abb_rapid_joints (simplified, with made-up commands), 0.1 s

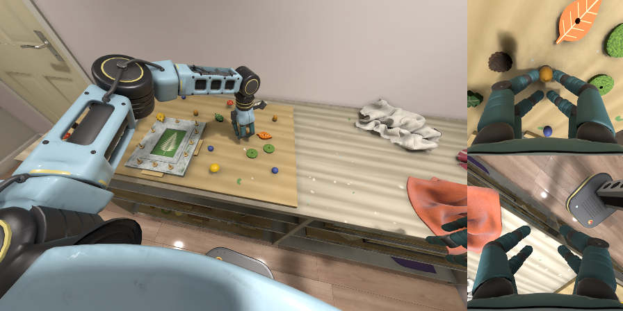R joints 129 106 -113 130 -88 107 75, 312 -401 969, 0 0 -100, -68 74 0, 42, tips 19 -29 131, 19 29 131, -19 29 131, -19 -29 131. L joints 100 22 -114 69 106 -75 87, 569 129 880, 0 0 -100, -72 -69 0, 16, tips 19 17 131, 19 -15 131, -19 -9 129, -19 10 129. Torso joints 651. Base. Head 18 53. Camera 123 21 1342, 57 19 -80, 31 -95 0
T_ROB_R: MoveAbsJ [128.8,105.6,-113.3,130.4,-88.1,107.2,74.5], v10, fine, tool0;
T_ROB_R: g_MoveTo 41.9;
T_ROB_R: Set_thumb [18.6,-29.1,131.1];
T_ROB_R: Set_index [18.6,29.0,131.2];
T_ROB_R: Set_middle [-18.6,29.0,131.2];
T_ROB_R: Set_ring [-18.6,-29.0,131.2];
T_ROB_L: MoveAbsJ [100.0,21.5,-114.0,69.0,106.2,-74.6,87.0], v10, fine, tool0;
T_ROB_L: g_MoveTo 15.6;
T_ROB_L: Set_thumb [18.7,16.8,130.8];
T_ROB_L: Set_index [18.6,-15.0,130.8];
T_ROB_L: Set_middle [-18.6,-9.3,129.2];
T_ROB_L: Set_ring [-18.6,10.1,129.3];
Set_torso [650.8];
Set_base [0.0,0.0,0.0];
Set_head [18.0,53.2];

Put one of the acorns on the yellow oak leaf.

T_ROB_R: g_MoveTo 42.4;
T_ROB_R: Set_thumb [18.6,-29.7,131.2];
T_ROB_R: Set_index [18.6,29.3,131.4];
T_ROB_R: Set_middle [-18.6,29.3,131.4];
T_ROB_R: Set_ring [-18.6,-29.3,131.4];
T_ROB_L: MoveAbsJ [100.8,22.1,-113.7,69.6,106.4,-75.4,87.5], v40, fine, tool0;
T_ROB_L: g_MoveTo 0.6;
T_ROB_L: Set_thumb [18.7,7.8,127.7];
T_ROB_L: Set_index [18.6,-2.5,126.3];
T_ROB_L: Set_middle [-18.6,-1.3,126.2];
T_ROB_L: Set_ring [-18.6,2.1,126.3];
